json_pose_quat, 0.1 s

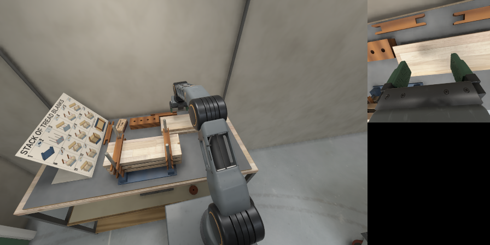R 691 42 159, 30 2 -95, -1 -100 -2, 90. Base. Head -12 46. Camera 19 150 727, 68 -14 -72, -20 -98 0
{"arm": {"position": [0.691, 0.042, 0.159], "rotation": [0.009, -0.988, 0.008, -0.153], "gripper": 0.090}, "base": [0.000, 0.000, 0.000], "head": [-0.203, 0.798]}

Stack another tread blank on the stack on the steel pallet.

{"arm": {"position": [0.731, 0.014, 0.131], "rotation": [0.002, -0.982, 0.011, -0.186]}, "head": [-0.204, 0.797]}
